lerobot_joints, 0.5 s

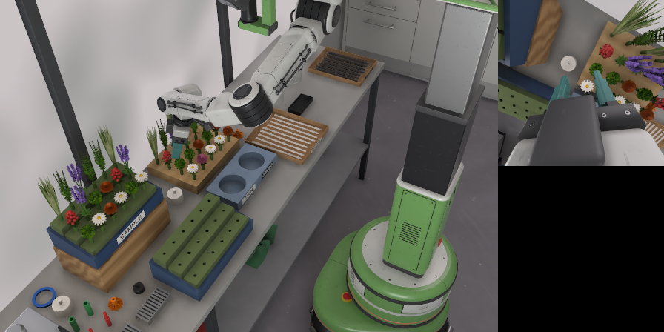R joints -93 77 112 99 -58 -60 -55, 687 317 949, 24 18 -95, 60 -80 0, 48. Torso joints 591. Base. Camera -285 1319 2192, 40 -59 -70, -85 -52 -5
{"j1.pos": -93.4, "j2.pos": 77.5, "j3.pos": 112.2, "j4.pos": 99.2, "j5.pos": -58.1, "j6.pos": -59.8, "j7.pos": -54.5, "grip.pos": 51, "t1.pos": 591.4, "forward.pos": 0.0, "left.pos": 0.0, "turn_left.pos": 0.0}

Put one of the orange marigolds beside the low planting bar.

{"j1.pos": -88.8, "j2.pos": 79.6, "j3.pos": 113.8, "j4.pos": 106.2, "j5.pos": -57.9, "j6.pos": -56.7, "j7.pos": -45.9, "grip.pos": 51, "t1.pos": 591.7, "forward.pos": -0.1, "left.pos": 0.1, "turn_left.pos": 0.0}
